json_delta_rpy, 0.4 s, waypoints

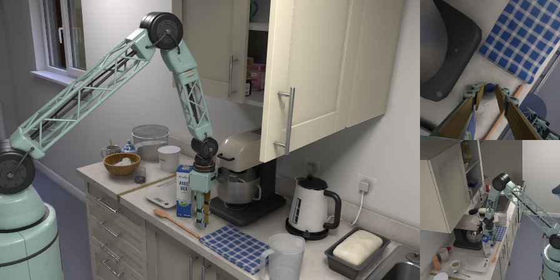R 689 -189 25, 0 0 -100, -91 -41 0, 36. Base. Camera -318 -1223 873, 67 67 -32, 71 -70 3

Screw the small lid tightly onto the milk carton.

{"arm": {"position": {"x": 1.7, "y": -1.7, "z": 2.7}, "rotation": {"roll": 0.2, "pitch": 0.1, "yaw": 0.5}, "grip": 0.08}, "base": {"forward": 0.0, "left": -0.3, "turn_left": 0.0}}
